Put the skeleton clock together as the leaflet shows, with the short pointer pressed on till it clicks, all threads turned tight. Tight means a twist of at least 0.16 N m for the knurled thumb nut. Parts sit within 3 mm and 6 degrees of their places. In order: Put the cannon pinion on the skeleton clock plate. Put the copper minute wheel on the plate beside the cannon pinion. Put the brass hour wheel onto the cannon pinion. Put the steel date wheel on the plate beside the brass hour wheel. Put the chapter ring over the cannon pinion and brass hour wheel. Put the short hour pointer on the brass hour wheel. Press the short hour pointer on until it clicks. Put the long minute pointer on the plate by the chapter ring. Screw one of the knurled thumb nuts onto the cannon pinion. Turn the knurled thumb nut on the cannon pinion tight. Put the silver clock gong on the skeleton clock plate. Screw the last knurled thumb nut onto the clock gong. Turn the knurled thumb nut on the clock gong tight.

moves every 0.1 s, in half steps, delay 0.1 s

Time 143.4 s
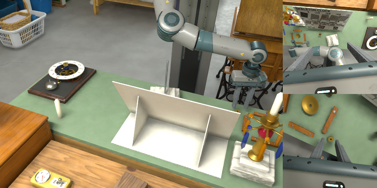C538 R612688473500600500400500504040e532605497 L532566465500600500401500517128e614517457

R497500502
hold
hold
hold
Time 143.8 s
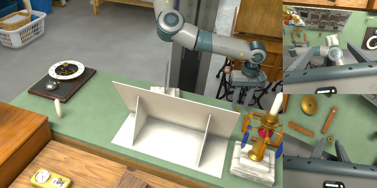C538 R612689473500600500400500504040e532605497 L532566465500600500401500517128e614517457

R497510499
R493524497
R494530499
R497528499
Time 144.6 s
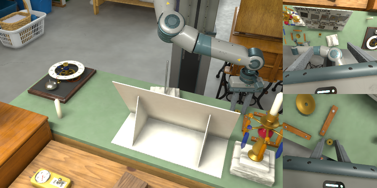C538 R611695472500600500400500504040e533607499 L532566465500600500401500517128e614517457

hold
R499498503499500498460
hold
hold
hold
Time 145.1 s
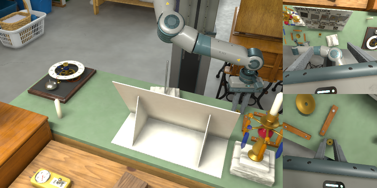C538 R611696472501600500400501504023e532608499 L532566465500600500401500517128e614517457

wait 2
R492482503499498503500
R482466502499494503500
R453452502500488500500
R423448503500480500500
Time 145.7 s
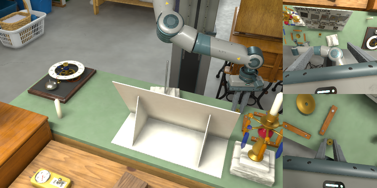C538 R610693472500600499400500502023e531607499 L532566465500600500401500517128e614517457

R398446505500474500500
R385448507501470502500e379470477
R377452506503468501500e374464480
R375456510503468501500e374460487
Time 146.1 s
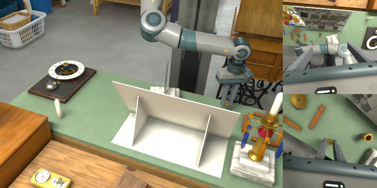C538 R594684473500600499401500488023e512604494 L532566465500600500401500517128e614517457

R375458510503468501500
R375460510501468502500
R373464511501468502500
R373466514501468502500
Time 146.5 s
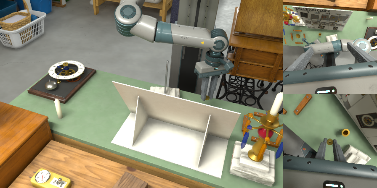C538 R571676474501600499405500469023e489597493 L532566465500600500401500517128e614517457

R373470514501468502500e383448522
R373472514501468502500
R373474514501468502500
R372476517501470502500
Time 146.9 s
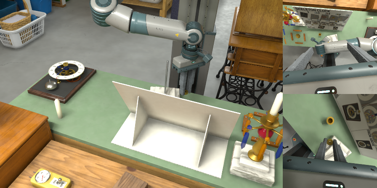C538 R548671476500600499413500450023e468588498 L531566465500600500401500517128e614517457

R373478519500470500500
R375482520500470500500
R375484520500468500500e403444564
R374488523501468502500
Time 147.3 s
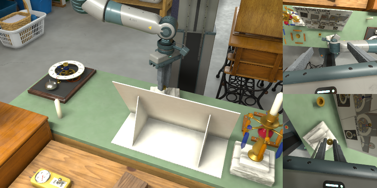C538 R525667479501600499425500434023e447580508 L531566465500600500401500517128e614517457

R374490523501468502500
R375492525501468502500
R373494526501466502500
R373496526500466500500
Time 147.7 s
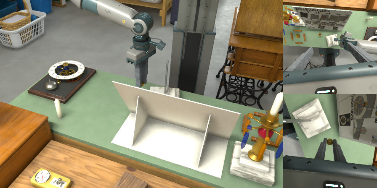C538 R502666483501600500440500420023e431570521 L531566465500600500401500517128e614517457

R374498527500464500500
R374502530498464501500e450458583
R374502530499462503500
R376502529499462503500
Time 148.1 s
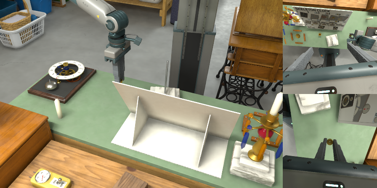C538 R479666487501600500459500409023e420563538 L531566465500600500401500517128e614517457

R377504531501460502500
R374506530500458500500
R375506532500456500500
R377506531498456501500
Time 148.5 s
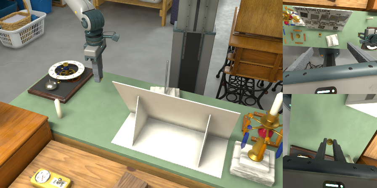C538 R456667493500600500483500402023e413557553 L531566465500600500401500517128e614517457

R381506530498456501500
R386508530498456501500
R389508528499454503500
R392508528499454503500e494486528
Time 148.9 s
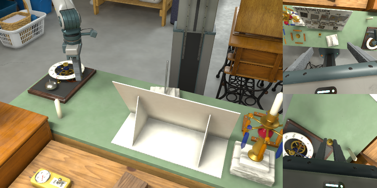C538 R433669498501600500510500401023e410553565 L531566465500600500401500517128e614517457

R393508527501454502500
R396508528500456500500
R403510528500458500500
R413512524498460501500
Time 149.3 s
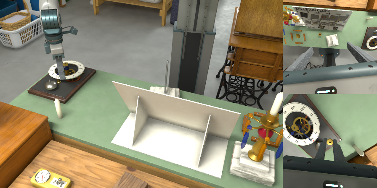C538 R414671502501600500538500407023e409551570 L531566465500600500401500517128e614518457

R431516519499468503500
R452516515499478503500
R477510508499488503500
hold
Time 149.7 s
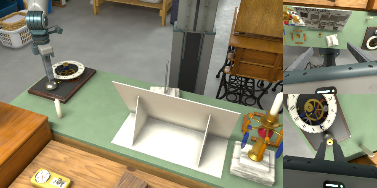C538 R400674506500600500556500417023e409552571 L531566465500600500401500517128e614518457

hold
R501496502500500500500
hold
hold
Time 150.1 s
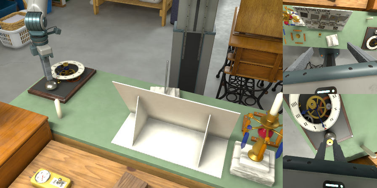C538 R399675506500600500558500418023e409552571 L531566465500600500401500517128e614518457

R504498502
R504502502
R506506501
R503510501
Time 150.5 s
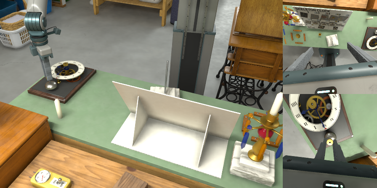C538 R399675506500600500558500418023e409552571 L531566465500600500401500517128e614518457

R503510501
R503512501
R502512503
R501512502500500500500
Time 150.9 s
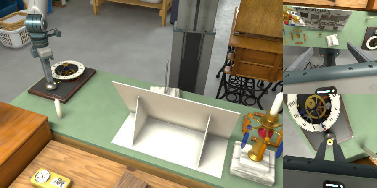C538 R399678506500600500558500418023e410554570 L531566465500600500401500517128e614518457

R501508502
hold
R503496501
R501496502
hold
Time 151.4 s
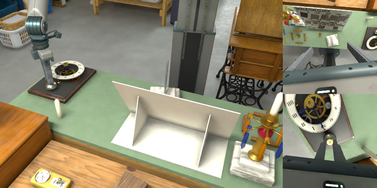C538 R399679506500600500558500418023e410555569 L532566465500600500401500517128e614518457

hold
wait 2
R499496503500506500500
R499498503500544500500
R499498503500586500500
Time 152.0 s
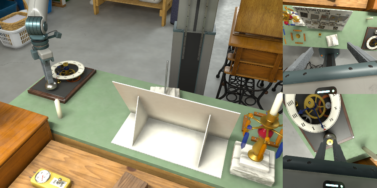C538 R399679506501600500557500418023e410555569 L531566465500600500401500517128e614518457

R499498503500614500500
R499498503500624500500
R501498502501628502500e501500494
R501498502501628502500
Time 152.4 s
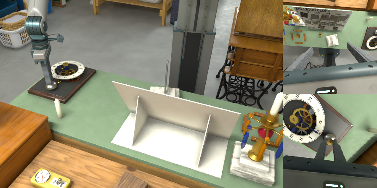C538 R399679506501600500500500400023e410555569 L531566465500600500401500517128e614517457

R501498502501628502500
R501498502500628500500
R498498501500628500500e501500487
R498498501501626502500
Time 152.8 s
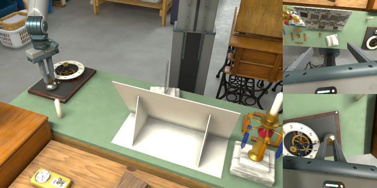C538 R399679506501600499429500430023e410555570 L531566465500600500401500517128e614518457

R498498501501626502500
R498498501500628500500
R498498501500628500500
R498498501500628500500
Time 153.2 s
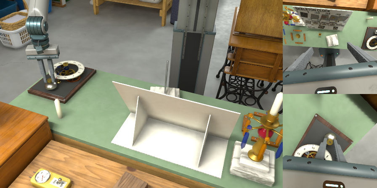C538 R399679506500600500400500500023e410555569 L532566465500600500401500517128e614517457

R498498501500628500500
R498498501500628500500e501500490
R498498501501628502500
R498498501501628502500
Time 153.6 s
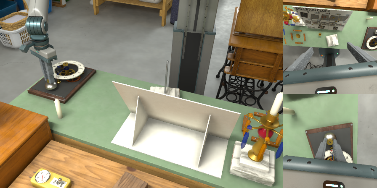C538 R399679506500600500430500571023e410555569 L532566465500600500401500517128e614518457

R498498501499628503500
R498498501499628503500
R497498502499628503500
R497498502501628502500e502500492
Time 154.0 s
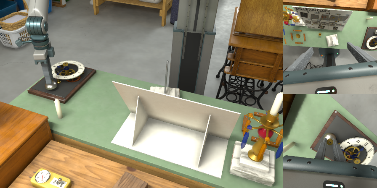C538 R399679506500600500502500600023e410555569 L531566465500600500401500517128e614518457

R497498502501628502500
R497498502501626502500
R498498504501626502500
R498498504501620502500
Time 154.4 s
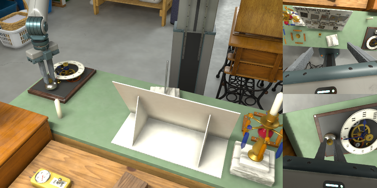C538 R399680506500600500572500569023e410555569 L532566465500600500401500517128e614518457

R498498504501584502500e501500487
R499498503501544502500
hold
hold
